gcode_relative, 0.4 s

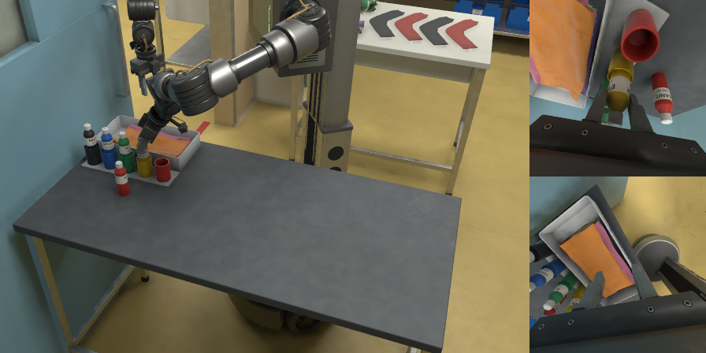R 494 -130 202, 0 0 -100, -81 -58 0, 46. L 557 89 118, 45 -22 -87, 44 90 0, 34. Base. Camera 614 1632 1142, -23 -76 -61, -96 28 1

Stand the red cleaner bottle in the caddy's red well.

T2 G91 G1 X0.0 Y0.0 Z0.0 A0.0 B0.0 C0.0 S66.5
